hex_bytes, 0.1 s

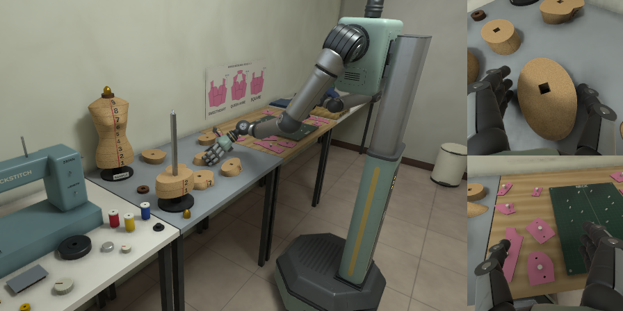R 331 523 1716, -58 62 53, 64 -5 77, 119, tips 0 -69 145, 23 67 146, 0 67 147, -23 67 147. L -105 649 1413, -76 61 -23, -17 15 97, 110, tips 0 65 145, 23 -63 147, 0 -63 147, -23 -63 147. Base. Camera 674, 2 41 91, 100 -5 0

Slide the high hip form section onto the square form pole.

8008008008008008000E98008008008008008008008008008008008008008008008008008003738007D780080082E80080082E80080082E800800800800
